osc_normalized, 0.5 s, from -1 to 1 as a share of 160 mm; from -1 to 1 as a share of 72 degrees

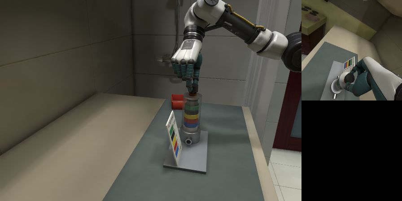R 579 -292 206, -10 6 -99, 55 84 0, 15, tips 14 26 124, 15 66 125, 6 45 63, -10 43 56, -22 42 51. Base. Camera 718 346 410, -2 -93 -37, -100 2 -1

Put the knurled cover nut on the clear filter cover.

[-0.009, -0.009, 0.001, -0.006, 0.000, -0.606, 0.99, 0.000, 0.000, 0.000, 0.000, 0.000, 0.000, 0.000, 0.000, 0.000, 0.000, 0.000, 0.000, 0.000, 0.000, 0.000, 0.000, 0.000, 0.000]
